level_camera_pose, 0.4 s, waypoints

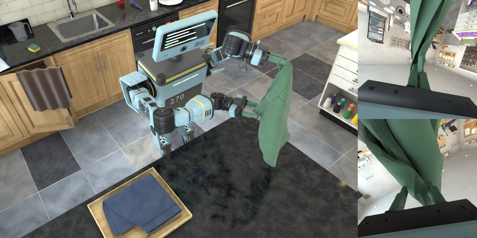R 328 928 1010, 85 -10 -52, 50 -16 85, 52. L 384 644 986, 93 20 -30, 31 -1 95, 3. Base. Camera 2229, -3 69 72, 100 4 0
R582732502585490448550484585052 L596661496593520470531499595003 B500500500

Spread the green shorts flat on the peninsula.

R583732502585490448550484585052 L596661497593520470530499595000
